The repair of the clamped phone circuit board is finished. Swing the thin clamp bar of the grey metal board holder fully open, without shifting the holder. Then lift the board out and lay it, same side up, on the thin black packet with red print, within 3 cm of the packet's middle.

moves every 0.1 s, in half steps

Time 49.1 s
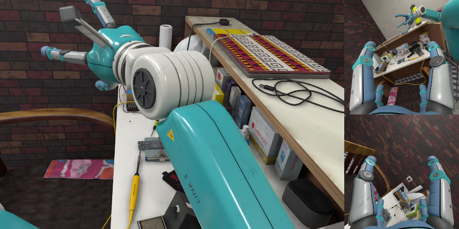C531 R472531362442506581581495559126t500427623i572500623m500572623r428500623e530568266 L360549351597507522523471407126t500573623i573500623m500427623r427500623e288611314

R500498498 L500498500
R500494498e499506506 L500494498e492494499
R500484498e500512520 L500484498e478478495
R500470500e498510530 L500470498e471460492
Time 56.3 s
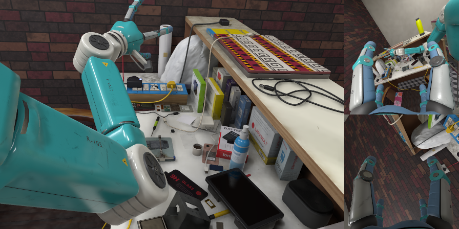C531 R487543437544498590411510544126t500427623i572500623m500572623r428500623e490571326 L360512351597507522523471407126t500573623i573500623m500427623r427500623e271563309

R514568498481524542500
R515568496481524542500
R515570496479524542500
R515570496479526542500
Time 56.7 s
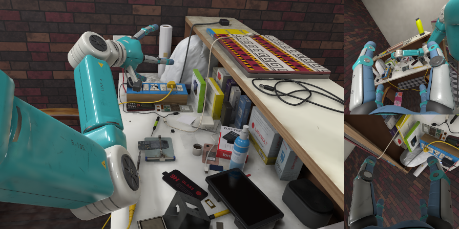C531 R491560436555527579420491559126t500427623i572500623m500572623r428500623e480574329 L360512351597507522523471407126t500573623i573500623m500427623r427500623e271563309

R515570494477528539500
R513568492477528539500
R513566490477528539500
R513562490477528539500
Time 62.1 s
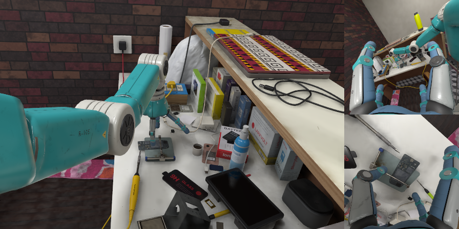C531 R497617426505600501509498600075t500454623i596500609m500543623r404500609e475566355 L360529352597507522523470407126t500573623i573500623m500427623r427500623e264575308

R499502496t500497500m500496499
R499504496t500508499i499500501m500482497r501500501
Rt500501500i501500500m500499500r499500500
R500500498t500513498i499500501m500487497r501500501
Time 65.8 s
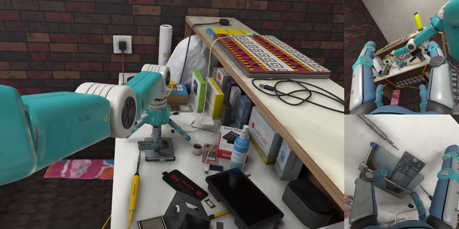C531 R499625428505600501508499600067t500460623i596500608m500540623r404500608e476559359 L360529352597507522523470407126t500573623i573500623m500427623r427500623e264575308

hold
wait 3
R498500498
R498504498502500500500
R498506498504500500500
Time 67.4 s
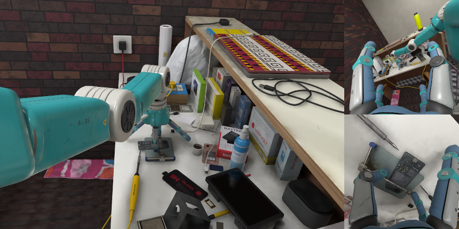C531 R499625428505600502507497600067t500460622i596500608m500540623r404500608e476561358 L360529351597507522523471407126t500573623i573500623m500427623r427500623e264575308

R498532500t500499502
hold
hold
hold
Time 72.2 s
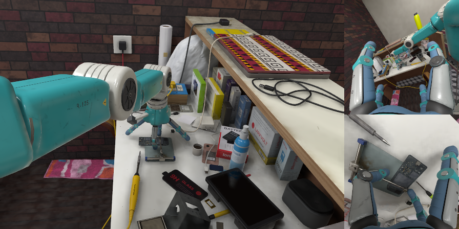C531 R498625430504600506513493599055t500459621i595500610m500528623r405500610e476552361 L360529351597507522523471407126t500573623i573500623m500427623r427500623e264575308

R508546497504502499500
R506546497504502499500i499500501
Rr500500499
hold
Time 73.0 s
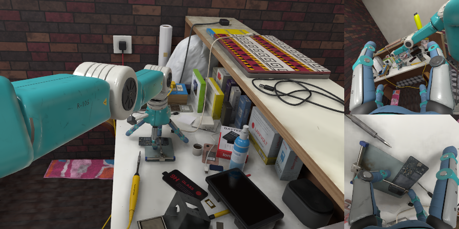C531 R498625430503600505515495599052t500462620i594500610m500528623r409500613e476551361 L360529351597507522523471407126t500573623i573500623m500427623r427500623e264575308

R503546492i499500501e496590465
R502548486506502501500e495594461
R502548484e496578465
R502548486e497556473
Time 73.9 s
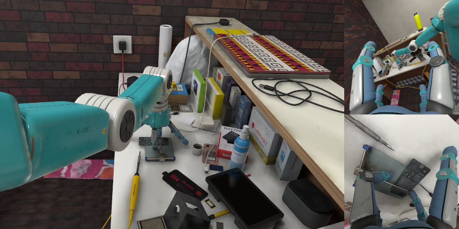C531 R499625428502600507516493599052t500468619i594500610m500533623r409500613e476564356 L360529351597507522523471407126t500573623i573500623m500427623r427500623e264575308

R498546480508502499500
R497546475510502501500
R497546475510502501500i500500499
hold
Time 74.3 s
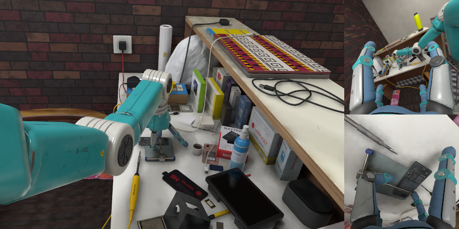C531 R498625426503599513516487598053t500475617i593500611m500541625r409500613e476574350 L360529351597507522523471407126t500573623i573500623m500427623r427500623e264575308

hold
Ri501500500
hold
hold
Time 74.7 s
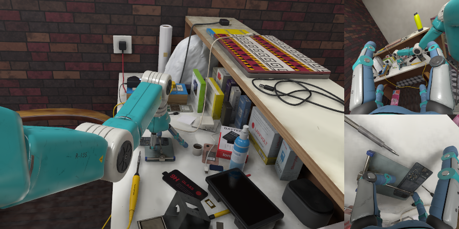C531 R498626425503599514516486598053t500476616i595500610m500543625r409500613e475576349 L360529351597507522523471407126t500573623i573500623m500427623r427500623e264575308

R499542488504502502500
R499540488506502501500
R499540488508500501500
R501540488508500501500
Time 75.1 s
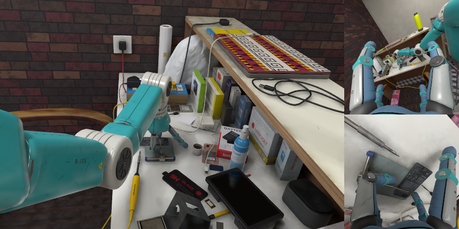C531 R498625425502598518516482597054t500476615i594500611m500544625r409500613e475578347 L360529351597507522523471407126t500573623i573500623m500427623r427500623e264575308

hold
hold
hold
R501540490506502501500
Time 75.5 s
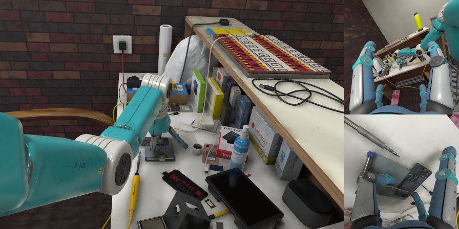C531 R498625425502598520516480597054t500477615i594500611m500544625r409500613e475580346 L360529351597507522523471407126t500573623i573500623m500427623r427500623e264575308

R501540490510502503500
R499538490512500503500
R499538490512500503500
hold
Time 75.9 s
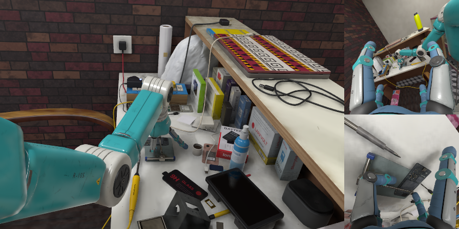C531 R498625424501596528516473595053t500478615i594500611m500544625r409500613e475584342 L360529351597507522523471407126t500573623i573500623m500427623r427500623e264575308

hold
hold
R500538500494498501500t500485508
R499536506488496499500t500484508i501500499m500489499
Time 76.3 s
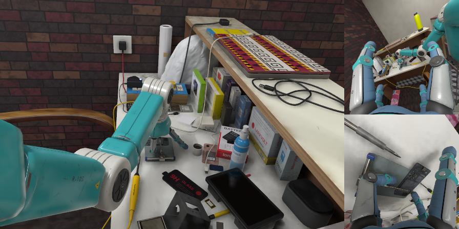C531 R499625425501596528516472595049t500477615i594500611m500540624r409500613e475584342 L360529351597507522523471407126t500573623i573500623m500427623r427500623e264575308

R501534510486496498500t500484507i502500498m500496499
R501536512486496500500t500485507m500502500
R501540508484496500500t500486506i502500498m500505500
R501544504482496500500t500485507m500507501
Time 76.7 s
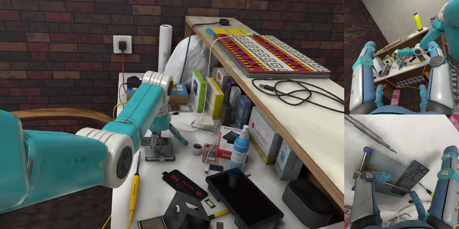C531 R498625427502598519513481597054t500470617i595500609m500538623r409500613e476576349 L360529350597507522523471407126t500573623i573500623m500427623r427500623e264575308

R502546502482498500500t500483507m500505500
R502548498484498500500t500481507m500501500
Rt500480507
R503546494498500498500t500478507
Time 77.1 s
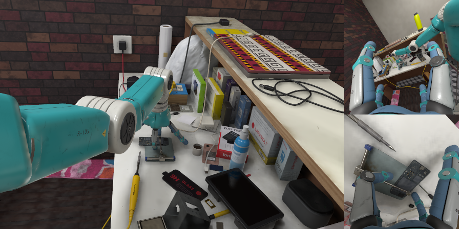C531 R498625428501600507512493599060t500468619i596500608m500542623r409500613e476565356 L360529351597507522523471407126t500573623i573500623m500427623r427500623e264575308

Rt500477506
Rt500476506
R503550488t500475505
R502552484t500475505
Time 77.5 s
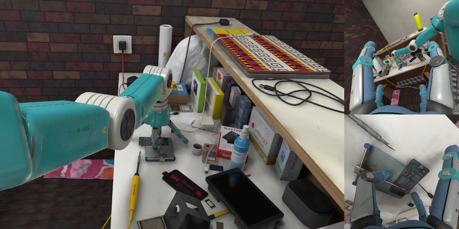C531 R498625428502600507513493599061t500467621i596500608m500541623r409500613e476564356 L360529351597507522523471407126t500573623i573500623m500427623r427500623e264575308

R502554480t500474504
R503554478500500502500t500473504
R503556478t500471504
Rt500469503
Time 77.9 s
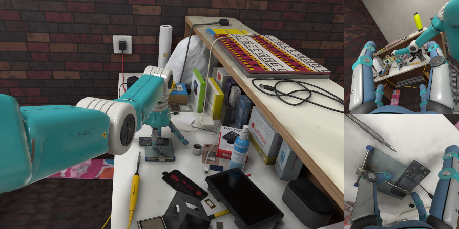C531 R498625427501600507513493599057t500470621i596500608m500541623r409500613e476566355 L360529351597507522523471407126t500573623i573500623m500427623r427500623e264575308

R502556480t500467503
Rt500465503
R502554482t500464503
Rt500463502
Rt500462502
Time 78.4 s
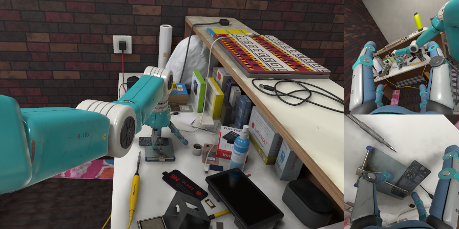C531 R498625427501600507513493599058t500470620i596500608m500541623r409500613e476567355 L360529351597507522523471407126t500573623i573500623m500427623r427500623e264575308

Rt500461502
Rt500461501
R502554480496500498500t500460501
R503554478494500497500t500459501
hold
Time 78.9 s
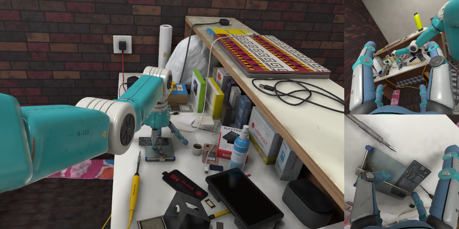C531 R498625427502600506513494599058t500469619i596500608m500541623r409500613e476565355 L360529351597507522523470407126t500573623i573500623m500427623r427500623e264575308

R503554478496500500500t500459501
hold
hold
hold
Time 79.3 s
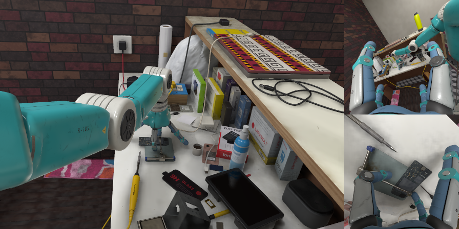C531 R498625427502600504513496599062t500465619i596500608m500541623r409500613e476564356 L360529351597507522523471407126t500573623i573500623m500427623r427500623e264575308

hold
R501554478502500500500t500466501m500497500r495500495
R501554478504500500500t500489504m500495500
R501554478504500500500t500494504
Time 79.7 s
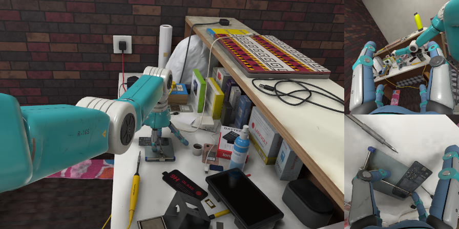C531 R498625426502600505514495599064t500464619i596500608m500541623r408500613e476566355 L360529351597507522523471407126t500573623i573500623m500427623r427500623e264575308

R502554480506500501500t500494505m500499500
R502554484t500494505m500498500
R502554486506500499500t500501503i498500502m500484497r497500497
R503554488t500508501i495500504m500469492r499500500
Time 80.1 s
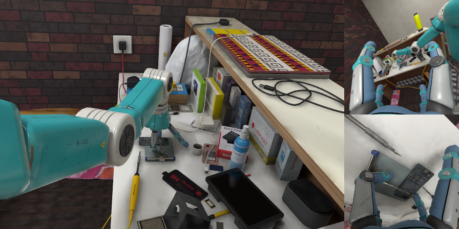C531 R498625425502600507514493599063t500470617i596500609m500546623r408500612e476571352 L360529350597507522523471407126t500573623i573500623m500427623r427500623e264575308

Rt500513499m500460487r502500502
Ri495500504r504500503
Rt500508501i495500504m500461487r505500504
Rt500499504i495500504m500468491r505500504
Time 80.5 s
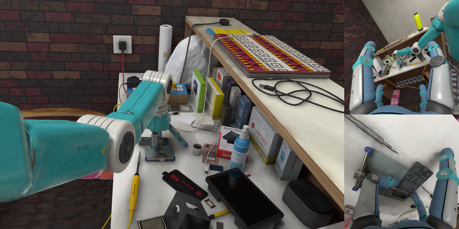C531 R499627426502599512513488598040t500485613i590500613m500539621r411500615e476573351 L360529351597507522523470407126t500573623i573500623m500427623r427500623e264575308

Rt500491507i494500504m500477496r505500503
Rt500485508i494500504m500485499r503500502
R501546476494500503500t500483509i494500504m500489500r502500501
R501548476498500504500t500481509i494500503m500492501r503500501
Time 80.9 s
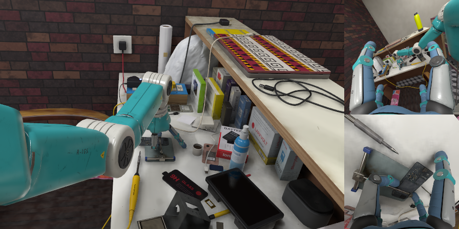C531 R499627426502599515513485598040t500485613i584500618m500539621r415500618e476575350 L360529351597507522523471407126t500573623i573500623m500427623r427500623e264575308

R501550476500500502500t500480509i497500502m500494501r501500500
R501552476502500502500t500479510i500500499m500495501
R501554476501500504500t500478511i504500498m500495501r497500498
R501556478501500504500t500477512i506500496m500495501r496500497
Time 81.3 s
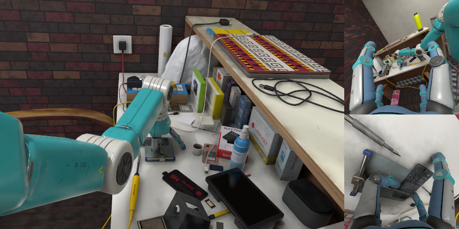C531 R499627426501598522513478597041t500488610i582500619m500542622r417500618e476580345 L360529351597507522523471407126t500573623i573500623m500427623r427500623e264575308

Ri507500496m500495501r494500496
Rt500475513i506500496r494500496
R502554482i505500496m500494500r495500497
Rt500476513i504500497m500491499r496500497
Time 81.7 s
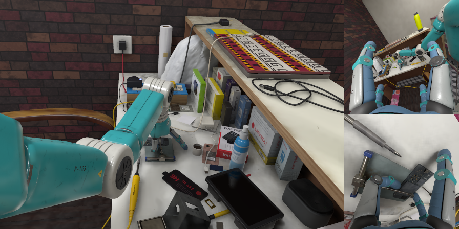C531 R499627425501597523513477596041t500488610i589500614m500543623r410500614e476581345 L360529351597507522523471407126t500573623i573500623m500427623r427500623e264575308

R502554482496502501500t500482512i501500499m500480497r499500499
R502552482500502502500t500488510i497500502m500468491r504500503
R502552482504500502500t500492508i495500504m500461486r505500504
R502552482506500503500i494500504r506500504
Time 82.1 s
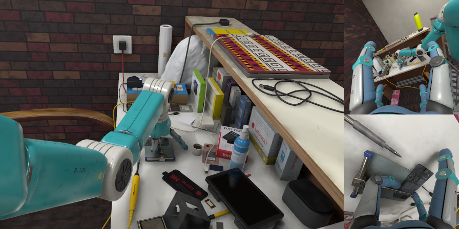C531 R499627425500597525513475596040t500489611i589500614m500542623r411500614e476582344 L360529351597507522523471407126t500573623i573500623m500427623r427500623e264575308

R502550482508502503500t500492508i494500504r506500504
R502550484508502501500t500490509i494500504m500465488r506500504
R502548484508502501500t500485511i494500503m500473493r506500503
Rt500482511i495500503m500479495r506500503
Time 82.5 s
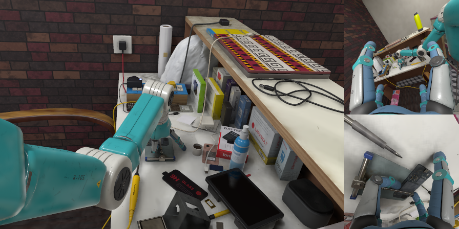C531 R499627425500595530514471595040t500489611i582500619m500543624r416500618e476584341 L360529351597507522523471407126t500573623i573500623m500427623r427500623e264575308

R502548484504502502500t500479512i496500502m500483497r505500503
Rt500478512i496500502m500486498r506500503
Rt500476512i499500500m500488498r505500503
Rt500475512i503500498m500491498r501500501
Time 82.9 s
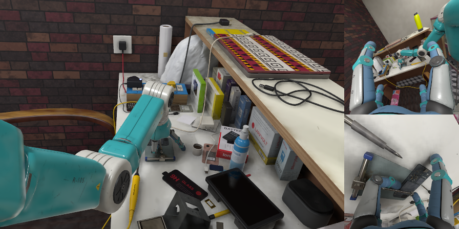C531 R499627425501595531514469594041t500490611i578500621m500544624r417500618e476585341 L360529351597507522523471407126t500573623i573500623m500427623r427500623e264575308

Ri507500496r498500499
Rt500474513i509500495m500492499r496500498
R502548486i509500495m500493499r495500496
Ri507500495r494500496
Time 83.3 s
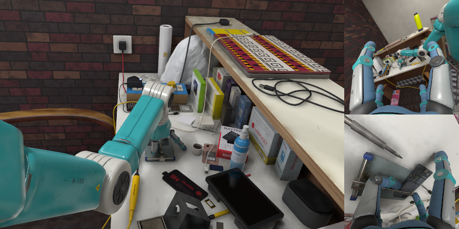C531 R499627425501595531514469594041t500490610i586500616m500544624r413500616e475585341 L360529351597507522523471407126t500573623i573500623m500427623r427500623e264575308

Rt500473513i505500496r494500495
R500550486498500502500i504500497m500493499r494500495
R496552487494498499500i504500497r495500495
R494552487492498499500
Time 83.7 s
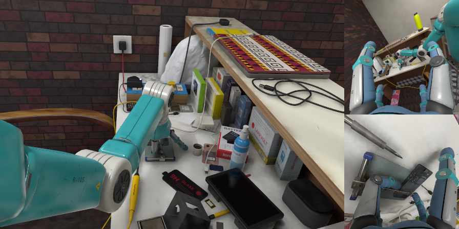C531 R499627425501595530513470595041t500489610i592500612m500544624r410500614e476584341 L360529351597507522523471407126t500573623i573500623m500427623r427500623e264575308

R492552487492498499500m500494499
R492552487i501500499r496500496
R492552487496500501500
Ri501500499
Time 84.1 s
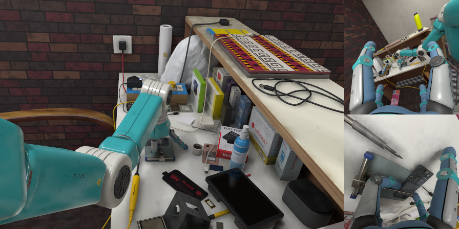C531 R499627425502596527512472595041t500489610i593500611m500544623r409500613e475583342 L360529351597507522523471407126t500573623i573500623m500427623r427500623e264575308

hold
hold
R492554485494498501500r495500496
R494556485492496499500
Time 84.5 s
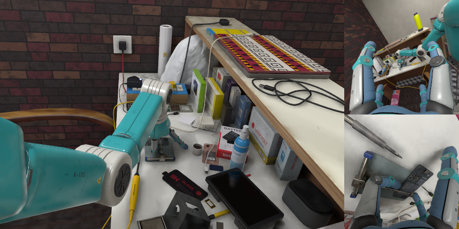C531 R499627425502596526512474596041t500489610i594500610m500544623r409500613e475583343 L360529351597507522523471407126t500573623i573500623m500427623r427500623e264575308

hold
hold
hold
Rt500478512m500486498
Rt500485511i497500503m500473493r502500502
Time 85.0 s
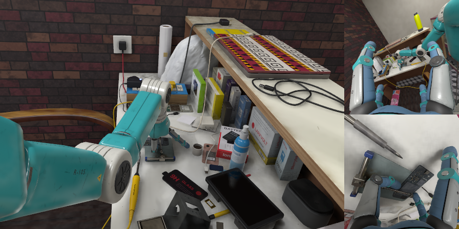C531 R499627425503597525511475596041t500489610i594500610m500543623r405500609e476582344 L360529351597507522523471407126t500573623i573500623m500427623r427500623e264575308

Rt500492508i495500504m500460485r504500504
Rt500495507m500456481r507500505
Rt500500506i495500504m500452479r506500505
Ri494500504r505500504
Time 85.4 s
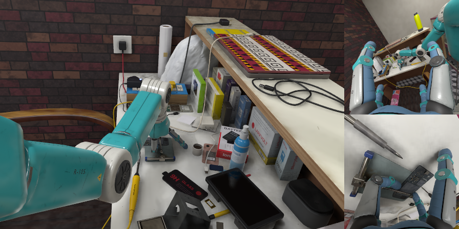C531 R498627425503597525510475596037t500490610i589500614m500541623r411500614e476582344 L360529351597507522523471407126t500573623i573500623m500427623r427500623e264575308

Rm500454479r506500504
R496556481498500502500t500493508i495500503m500461485r504500503
R496556481498500502500t500487510i494500503m500469491r503500502
R498558482500502502500t500483511m500476494r503500502
